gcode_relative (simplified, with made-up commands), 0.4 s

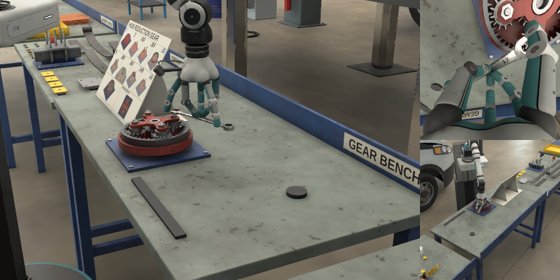R 629 -15 129, 0 1 -100, 55 84 1, 7, tips 0 -10 145, 90 -29 145, 6 11 146, -6 10 146, -89 -29 145. Base. Camera 903 -1338 584, -17 91 -37, 98 18 -2

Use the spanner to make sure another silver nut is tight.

G91 G1 X-12.3 Y-31.1 Z6.8 A-0.4 B0.1 C-9.9 S0.0
